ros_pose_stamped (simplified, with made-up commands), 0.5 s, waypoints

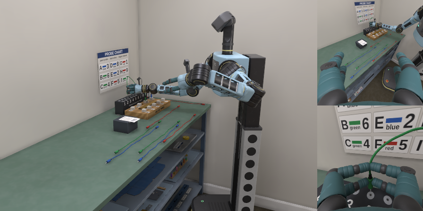R 717 -458 164, 98 -17 -5, -18 -98 0, 0, tips 19 -5 107, 19 6 108, -19 10 108, -19 -10 108. L 361 461 392, 31 -86 -40, -94 -34 0, 112, tips 19 66 131, 19 -66 131, -19 -66 131, -19 66 131. Base. Camera 443 1759 685, 1 -96 -28, -100 -1 0
right_pose: {position: {x: 0.7165, y: -0.4576, z: 0.1640}, orientation: {x: 0.722, y: -0.065, z: 0.686, w: 0.059}}
right_gripper: {position: 0.0000}
right_thumb: {thumb_x: 0.0186, thumb_y: -0.0051, thumb_z: 0.1074}
right_index: {index_x: 0.0186, index_y: 0.0059, index_z: 0.1077}
right_middle: {middle_x: -0.0186, middle_y: 0.0103, middle_z: 0.1077}
right_ring: {ring_x: -0.0186, ring_y: -0.0098, ring_z: 0.1079}
left_pose: {position: {x: 0.3609, y: 0.4609, z: 0.3921}, orientation: {x: 0.686, y: -0.482, z: 0.448, w: 0.311}}
left_gripper: {position: 0.1117}
left_thumb: {thumb_x: 0.0186, thumb_y: 0.0661, thumb_z: 0.1311}
left_index: {index_x: 0.0186, index_y: -0.0661, index_z: 0.1311}
left_middle: {middle_x: -0.0186, middle_y: -0.0661, middle_z: 0.1311}
left_ring: {ring_x: -0.0186, ring_y: 0.0661, ring_z: 0.1310}
base: {forward: 0.0000, left: 0.0000, turn_left: 0.000}

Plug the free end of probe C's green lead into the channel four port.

right_pose: {position: {x: 0.7161, y: -0.4583, z: 0.1604}, orientation: {x: 0.727, y: -0.063, z: 0.681, w: 0.056}}
right_thumb: {thumb_x: 0.0186, thumb_y: 0.0038, thumb_z: 0.0998}
right_index: {index_x: 0.0186, index_y: -0.0082, index_z: 0.0948}
right_middle: {middle_x: -0.0186, middle_y: -0.0050, middle_z: 0.0954}
right_ring: {ring_x: -0.0186, ring_y: 0.0057, ring_z: 0.0954}
left_pose: {position: {x: 0.3615, y: 0.4612, z: 0.3918}, orientation: {x: 0.686, y: -0.482, z: 0.446, w: 0.312}}
left_thumb: {thumb_x: 0.0186, thumb_y: 0.0661, thumb_z: 0.1310}
base: {forward: 0.0000, left: -0.0001, turn_left: 0.000}
